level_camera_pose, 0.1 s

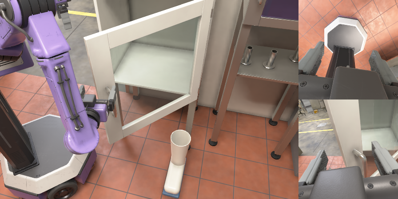R -175 564 583, 5 14 99, 100 0 -5, 92. L -364 526 968, 1 100 0, 46 0 -89, 94. Camera 1449, -1 72 69, 100 2 0
R456641396505514599600500495092 L409631492501600500546500411094

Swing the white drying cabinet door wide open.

R453639400523508597597500477092 L409632492
